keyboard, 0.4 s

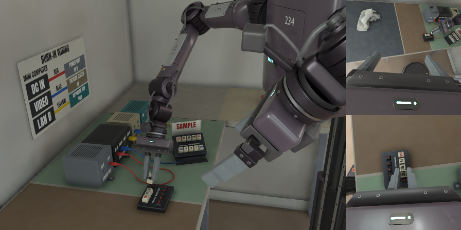R -91 615 938, -16 84 -52, -96 0 29, 16. L 71 237 421, -53 73 43, 49 -16 86, 110. Base. Camera 687, -1 40 92, 100 3 0

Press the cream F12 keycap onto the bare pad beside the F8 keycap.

R> d2 f5 s1 k1 q2 x16
